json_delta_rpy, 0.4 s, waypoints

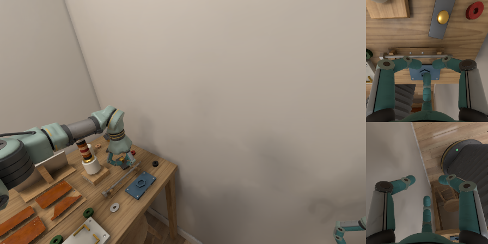R 124 -491 114, 0 0 -100, 0 100 0, 56, tips 0 -36 147, 31 18 147, -31 18 147. L 612 123 88, 0 0 -100, 96 -26 0, 25, tips 0 21 133, 18 -10 133, -18 -10 133. Base. Head -14 31. Camera 111 -24 575, 83 -21 -51, -24 -97 0

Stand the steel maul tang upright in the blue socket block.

{"right": {"position": {"x": 0.2, "y": 0.1, "z": 0.0}, "thumb": {"thumb_x": 0.0, "thumb_y": 0.4, "thumb_z": 0.1}, "index": {"index_x": 0.4, "index_y": -0.2, "index_z": 0.1}, "middle": {"middle_x": -0.4, "middle_y": -0.2, "middle_z": 0.1}}, "left": {"position": {"x": -1.1, "y": -1.0, "z": -67.3}, "rotation": {"roll": -0.2, "pitch": 0.3, "yaw": 0.4}, "index": {"index_x": 0.2, "index_y": 0.0, "index_z": -0.5}, "middle": {"middle_x": -0.2, "middle_y": 0.0, "middle_z": -0.5}}, "base": {"forward": -0.1, "left": 0.0, "turn_left": 0.0}}
